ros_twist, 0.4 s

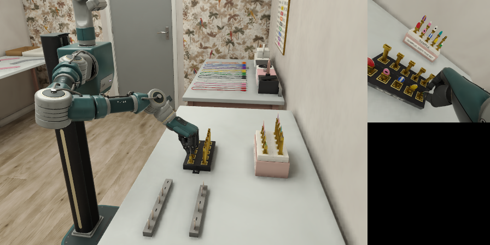R 531 -265 67, 11 0 -99, 99 -9 11, 0, tips 15 39 124, 16 54 126, 7 43 71, -10 40 63, -21 39 57. Base. Camera 685 -1215 579, -17 91 -39, 98 17 -2

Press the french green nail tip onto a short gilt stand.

twist: {linear: {x: 0.002, y: 0.000, z: 0.007}, angular: {x: 0.00, y: 0.00, z: 0.00}}
gripper: {position: 0.000}
thumb: {thumb_x: -0.002, thumb_y: -0.013, thumb_z: 0.003}
index: {index_x: 0.000, index_y: 0.016, index_z: 0.004}
middle: {middle_x: 0.000, middle_y: 0.000, middle_z: 0.000}
ring: {ring_x: 0.000, ring_y: 0.000, ring_z: 0.000}
little: {little_x: 0.000, little_y: 0.000, little_z: 0.000}
cmd_vel: {linear: {x: 0.000, y: 0.000}, angular: {z: 0.000}}
